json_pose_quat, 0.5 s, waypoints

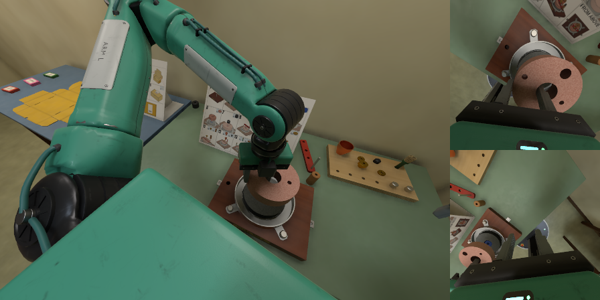R 369 -232 301, 0 0 -100, -49 -87 0, 44. L 342 86 182, 0 0 -100, 57 -82 0, 50. Base. Camera 119 42 549, 53 36 -76, 56 -83 0
{"right": {"position": [0.369, -0.232, 0.301], "rotation": [0.002, -0.967, 0.256, -0.001], "gripper": 0.044}, "left": {"position": [0.342, 0.086, 0.182], "rotation": [0.001, 0.954, 0.301, -0.001], "gripper": 0.050}, "base": [0.000, 0.000, 0.000]}

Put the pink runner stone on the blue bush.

{"right": {"position": [0.368, -0.231, 0.301]}, "left": {"position": [0.343, 0.087, 0.137], "rotation": [0.016, 0.954, 0.301, 0.003], "gripper": 0.039}}
